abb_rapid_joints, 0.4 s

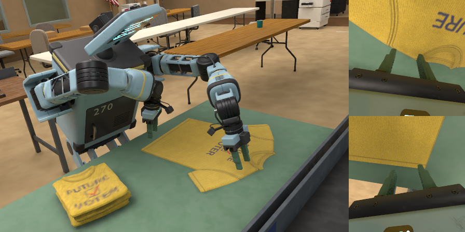R joints 141 -5 -109 112 -67 63 76, 280 71 871, -15 -3 -99, 51 -86 -5, 50. L joints 123 18 -108 62 -92 69 -124, 689 154 843, 25 5 -97, -17 99 1, 49. Torso joints 367. Base. Camera 1236 -590 1453, -70 58 -41, 67 74 -10
T_ROB_R: MoveAbsJ [140.8,-5.1,-108.8,112.1,-67.1,62.7,75.7], vmax, fine, tool0;
T_ROB_R: g_MoveTo 49.9;
T_ROB_L: MoveAbsJ [123.3,17.8,-107.6,62.4,-92.1,68.7,-123.7], vmax, fine, tool0;
T_ROB_L: g_MoveTo 49.1;
Set_torso [366.9];
Set_base [0.0,0.0,0.0];

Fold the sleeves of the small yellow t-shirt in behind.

T_ROB_R: MoveAbsJ [141.2,-8.5,-111.8,111.0,-65.7,58.8,91.9], vmax, fine, tool0;
T_ROB_L: MoveAbsJ [123.0,17.6,-107.7,62.0,-92.3,68.4,-123.8], vmax, fine, tool0;
Set_base [-0.2,0.1,0.0];
